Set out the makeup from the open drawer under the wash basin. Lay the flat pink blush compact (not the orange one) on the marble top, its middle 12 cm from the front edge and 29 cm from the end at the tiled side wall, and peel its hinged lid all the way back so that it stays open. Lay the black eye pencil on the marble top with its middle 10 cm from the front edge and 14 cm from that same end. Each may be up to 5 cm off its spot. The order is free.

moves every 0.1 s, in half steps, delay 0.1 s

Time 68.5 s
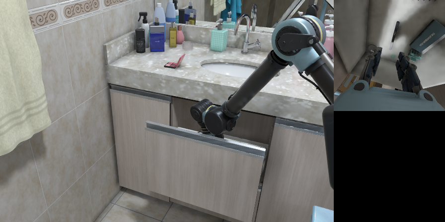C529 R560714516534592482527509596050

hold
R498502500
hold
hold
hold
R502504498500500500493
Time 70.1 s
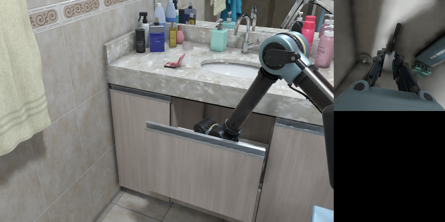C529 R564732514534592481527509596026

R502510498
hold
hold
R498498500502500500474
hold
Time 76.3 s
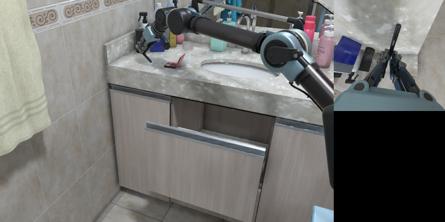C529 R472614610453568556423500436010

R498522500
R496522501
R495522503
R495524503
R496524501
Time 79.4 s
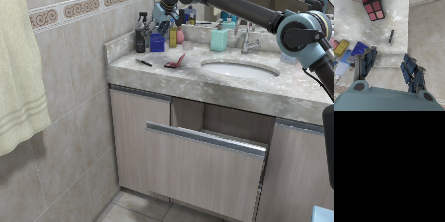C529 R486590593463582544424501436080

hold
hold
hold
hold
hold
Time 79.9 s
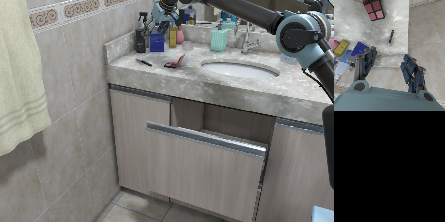C529 R486590593464582544424501436080

hold
hold
hold
hold
hold
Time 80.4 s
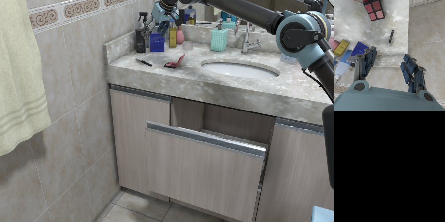C529 R486590593464582544424501436080

done
